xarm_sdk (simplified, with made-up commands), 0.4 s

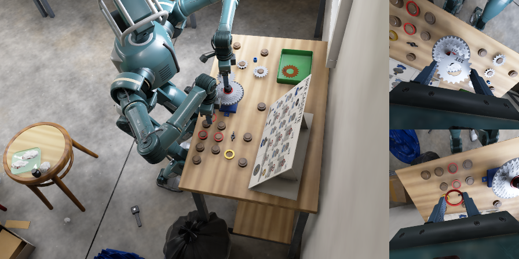R 357 -199 184, -1 0 -100, -3 100 0, 41. L 370 11 193, 0 -1 -100, -25 97 -1, 79. Base. Camera 691 -1012 1462, -25 48 -84, 95 27 -13
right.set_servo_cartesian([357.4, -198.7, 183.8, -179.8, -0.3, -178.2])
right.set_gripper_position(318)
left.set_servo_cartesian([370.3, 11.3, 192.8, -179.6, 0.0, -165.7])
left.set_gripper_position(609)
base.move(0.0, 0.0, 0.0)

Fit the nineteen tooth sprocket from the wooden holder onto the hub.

right.set_servo_cartesian([357.5, -198.4, 184.0, -180.0, -0.3, -178.2])
right.set_gripper_position(243)
left.set_servo_cartesian([376.2, 0.8, 148.7, -179.3, 0.1, -165.7])
left.set_gripper_position(533)
